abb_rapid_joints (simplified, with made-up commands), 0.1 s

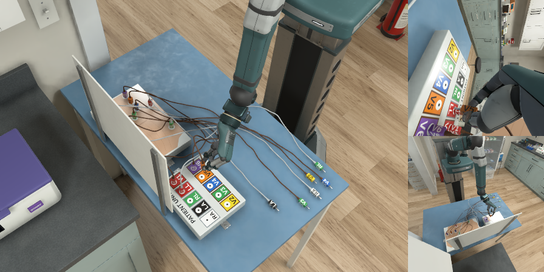R joints -10 61 106 -45 -54, 666 92 106, 58 -39 -72, 63 77 8, 2, tips 15 34 124, 16 58 125, 7 45 63. Torso joints 839. Base. Camera 1148 493 1199, -42 -36 -83, -65 76 1
MoveAbsJ [-10.4,61.0,106.0,-45.4,-54.3], v10, fine, tool0;
g_MoveTo 2.0;
Set_thumb [15.5,34.2,123.9];
Set_index [16.0,57.7,125.4];
Set_middle [6.6,44.8,62.5];
Set_torso [838.9];
Set_base [0.0,0.0,0.0];

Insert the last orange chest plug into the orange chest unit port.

MoveAbsJ [-10.5,65.2,102.5,-46.1,-56.2], v200, fine, tool0;
g_MoveTo 0.0;
Set_thumb [16.5,48.2,119.9];
Set_index [18.0,44.7,120.4];
